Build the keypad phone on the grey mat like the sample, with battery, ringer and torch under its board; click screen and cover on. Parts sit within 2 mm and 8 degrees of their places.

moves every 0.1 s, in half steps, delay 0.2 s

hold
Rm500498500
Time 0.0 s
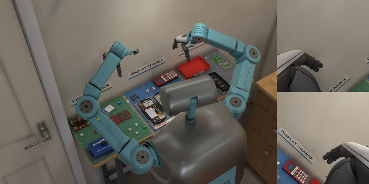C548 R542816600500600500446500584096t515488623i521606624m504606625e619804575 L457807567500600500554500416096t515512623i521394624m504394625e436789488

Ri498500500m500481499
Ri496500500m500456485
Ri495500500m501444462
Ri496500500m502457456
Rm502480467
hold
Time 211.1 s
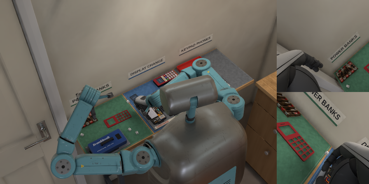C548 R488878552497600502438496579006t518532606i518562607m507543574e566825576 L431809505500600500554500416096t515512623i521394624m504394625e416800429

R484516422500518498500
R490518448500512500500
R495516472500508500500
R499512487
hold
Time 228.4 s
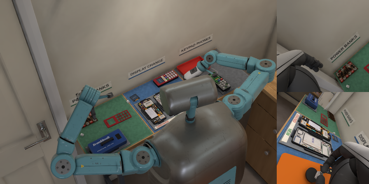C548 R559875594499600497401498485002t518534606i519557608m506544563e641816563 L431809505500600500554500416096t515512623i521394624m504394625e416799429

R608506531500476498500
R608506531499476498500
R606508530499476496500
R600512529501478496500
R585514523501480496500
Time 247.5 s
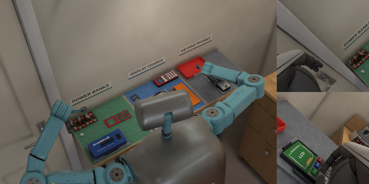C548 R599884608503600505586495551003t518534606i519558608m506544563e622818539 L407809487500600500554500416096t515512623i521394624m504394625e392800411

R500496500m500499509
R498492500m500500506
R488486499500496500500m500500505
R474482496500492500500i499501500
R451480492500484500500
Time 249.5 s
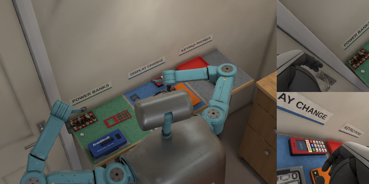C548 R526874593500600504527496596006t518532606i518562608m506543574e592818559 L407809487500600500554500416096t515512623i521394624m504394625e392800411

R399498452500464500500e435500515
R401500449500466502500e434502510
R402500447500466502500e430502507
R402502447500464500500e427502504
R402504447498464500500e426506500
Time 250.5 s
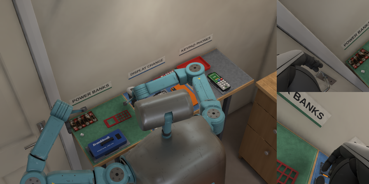C548 R474874566498600502463497593006t518532606i518562608m506543574e554819562 L407809487500600500554500416096t515512623i521394624m504394625e392800411

R402510447500464502500e428508476
R402510447500466502500e429510472
R401510449500466502500e428508466
R402512447500464502500e429510462
R404512447501464502500e431512456
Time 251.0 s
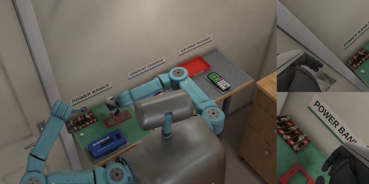C548 R448876551498600501436498576006t518532606i518562608m506543574e534820556 L407809487500600500554500416096t515512623i521394624m504394625e392800411

R404514447501466502500e433530448
R405516450500466502500e434534442
R413520454500468502500
R427520463501474502500
R445520472501482502500
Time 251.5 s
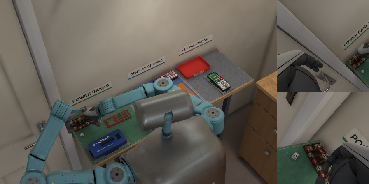C548 R422880536497600500415498552006t518532606i518562608m506543574e515825542 L407809487500600500554500416096t515512623i521394624m504394625e392799411

R467518482500488502500
R485512492
R496508501
hold
hold
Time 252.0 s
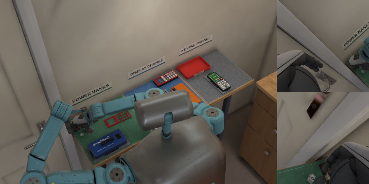C548 R410884529496600500408497538006t518532606i518562608m506543574e506829531 L407809487500600500554500416096t515512623i521394624m504394625e392799411

hold
R500504498502500500500
R501508494502498500500
R502514490502498500500
R502518492504498501500
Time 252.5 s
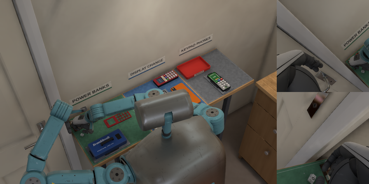C548 R410885529496600500408496538006t518532606i518562608m506543574e506829531 L407809487500600500554500416096t515512623i521394624m504394625e392800411

R500518494
R499514496
hold
R500502500
hold
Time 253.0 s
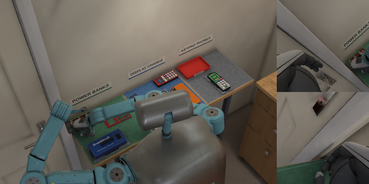C548 R410889527495600502407495537006t518532606i518562608m506543574e506832530 L407809487500600500554500416096t515512623i521394624m504394625e392800411

Rt500505500i501495500
hold
Ri501495500
Rt500501500i500497500
Rt500499499i500498498m500500499
Rt500501498i500496497m500500497
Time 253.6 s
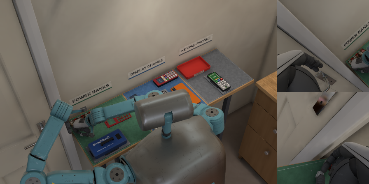C548 R410889527495600502407495537001t518535607i519559609m506543574e506832530 L407809487500600500554500416096t515512623i521394624m504394625e392800411

Rt501503498i501495497
Rt501505497m500500497
Rm500500497
Ri501495498m500500497
Rt500505498m500500497
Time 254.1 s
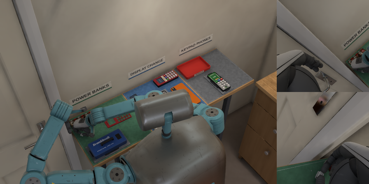C548 R410889527495600502407495537001t518534606i519558608m506543571e506832530 L407809487500600500554500416096t515512623i521394624m504394625e392800411

Rm500500497
hold
R500498500m500500497
R502494500
R509486506500504500500
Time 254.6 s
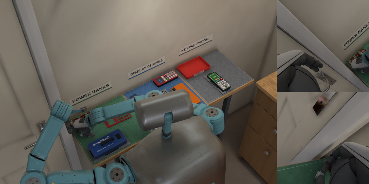C548 R410889527495600502407495537001t518534606i519557608m506543567e506832530 L407809487500600500554500416096t515512623i521394624m504394625e392800411

R519480513500508500500m500501498
R537476524500514500500e529482540
R558474533500520500500e544480554
R576476544500526500500e557484562
R588480551499530498500e566488560
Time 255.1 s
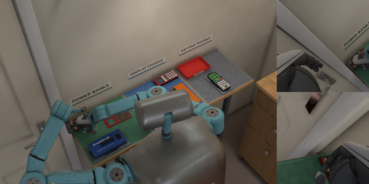C548 R416885531495600503410495544002t518534606i519557608m506544564e510829535 L407809487500600500554500416096t515512623i521394624m504394625e392800411

R594482554499532498500e569488554
R596482555500534498500e570488548
R598484553500534498500e569490544
R598486555499534498500e571490538
R596488555499534498500e572492532
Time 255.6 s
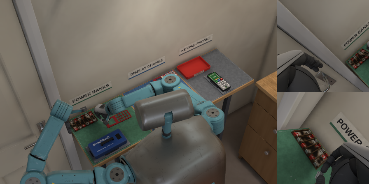C548 R439879545496600504426495567002t518534606i519557608m506544563e526826551 L407809487500600500554500416096t515512623i521394624m504394625e392799411

R596486555499532498500e571492528
R596488555500532498500e572492524
R595490557500534498500e573492520
R596490555500534498500e572492516
R598490553499534498500e573492512
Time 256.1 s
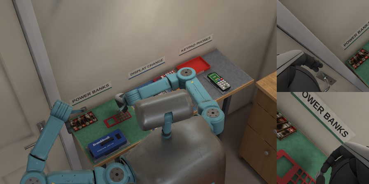C548 R464876560498600504449495586002t518534606i519557608m506544563e546824560 L407809487500600500554500416096t515512623i521394624m504394625e392800411

R596492555499534498500e574490508
R596494555500532498500
R596494555500532498500
R596494553500534498500
R596496553500534498500
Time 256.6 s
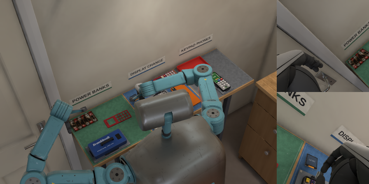C548 R490874575500600504477496597002t518534606i519557608m506544563e566822563 L407809487500600500554500416096t515512623i521394624m504394625e392800411

R598498553500534500500e569490488
R599498549500532500500e565488485
R600498546500532498500e564492483
R601500540500532498500e565496479
R604500536500534500500e562496476
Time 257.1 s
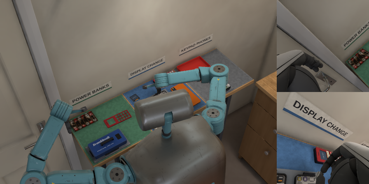C548 R515873589501600504508496600002t518534606i519557608m506544563e585820561 L407809487500600500554500416096t515512623i521394624m504394625e392799411

R608500531500534500500e563494472
R607502525500532498500
R609502519500530498500
R610504515500530498500
R609504509500530500500
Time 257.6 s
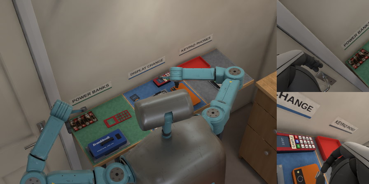C548 R543873598503600503537496593002t518534606i519557608m506544563e602819555 L407809487500600500554500416096t515512623i521394624m504394625e392799411

R610504505500530500500
R611504503500530498500
R611506503500530498500
R609508502502530500500
R611508503502528500500
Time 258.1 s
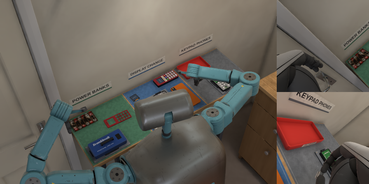C548 R573874601504600502561496579002t518534606i519557608m506544563e617818544 L407809487500600500554500416096t515512623i521394624m504394625e392799411

R607508502500528498500
R601512500500526498500
R586516501500522500500
R566516500500518500500
R541514500500512498500
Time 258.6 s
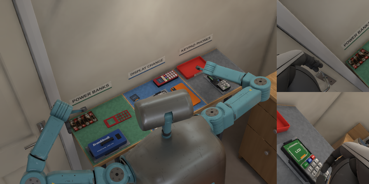C548 R601877602504600502579495561002t518534606i519557608m506544563e627815533 L407809487500600500554500416096t515512623i521394624m504394625e392799411

R520512501
R506508501500502500500
hold
hold
R500500500
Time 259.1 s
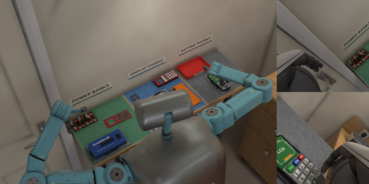C548 R608880602505600502583495555002t518534606i519557608m506544563e629815531 L407809487500600500554500416096t515512623i521394624m504394625e392799411

hold
R500502498
R500504498499502498500
R499506496497506497500
R499510496495508497500
R500512494495508497500
R499512496496506499500
R500510498498504500500
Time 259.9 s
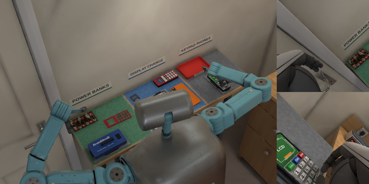C548 R609881602507600500585495552002t518534606i519557608m506544563e628816532 L407809487500600500554500416096t515512623i521394624m504394625e392799411

R500510500498502500500
R500508500
hold
R500502500
hold
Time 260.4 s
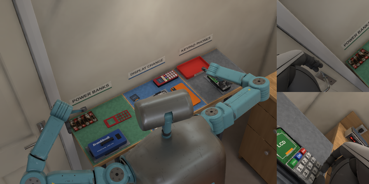C548 R608884601507600497587495550002t518534606i519557608m506544563e626816534 L407809487500600500554500416096t515512623i521394624m504394625e392799411

hold
hold
R502500500
R502498500499502504500
R502496500500502508500
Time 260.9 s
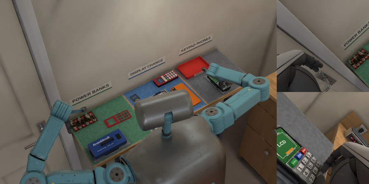C548 R609884601507600497587495550002t518534606i519557608m506544563e626816534 L407809487500600500554500416096t515512623i521394624m504394625e392799411

R501494502500502508500
R502496500500500506500
hold
hold
hold
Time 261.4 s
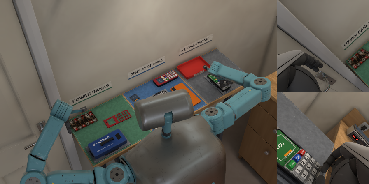C548 R609883601502600497587500549002t518534606i519557608m506544563e627816533 L407809487500600500554500416096t515512623i521394624m504394625e392799411

R500500500500500498500
R500502500
R500504500502500499500
R500506500503500497500
hold
R500504498
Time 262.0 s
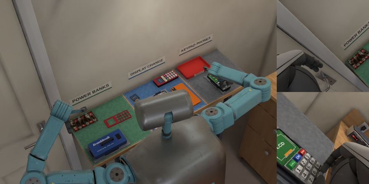C548 R609884601503600498587498549002t518534606i519557608m506544563e627816533 L407809487500600500554500416096t515512623i521394624m504394625e392799411

Rt501506497i500496498m500501499
hold
R500500500
hold
hold
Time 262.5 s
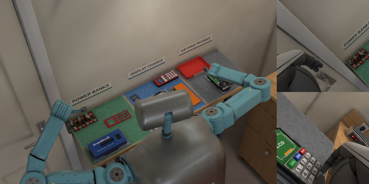C548 R609884601504600498587497549002t518534606i518558608m506545563e627816533 L407809487500600500554500416096t515512623i521394624m504394625e392799411

hold
hold
hold
hold
hold
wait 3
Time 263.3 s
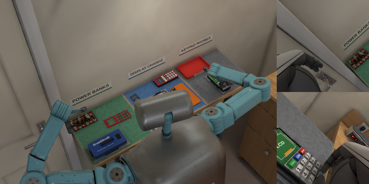C548 R609884601504600498587497549002t518534606i518558608m506545562e627816533 L407809487500600500554500416096t515512623i521394624m504394625e392799411

hold
hold
hold
hold
hold
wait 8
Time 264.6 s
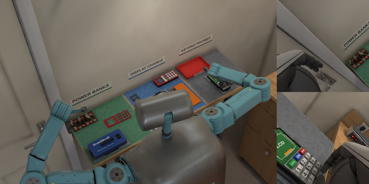C548 R609884601504600498587497549002t518534606i518558608m506545562e627816533 L407809487500600500554500416096t515512623i521394624m504394625e392799411

hold
hold
hold
hold
hold
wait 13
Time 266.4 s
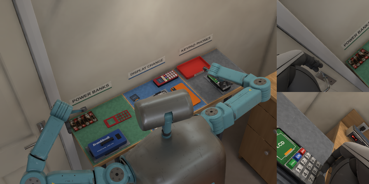C548 R609884601504600498587497549002t518534606i518558608m506545562e627816533 L407809487500600500554500416096t515512623i521394624m504394625e392799411

hold
Rt500505497
Rt500502499i500498499
Rt500499500i500501500
hold
Rt500498500i500502500
Ri500503500m500499503
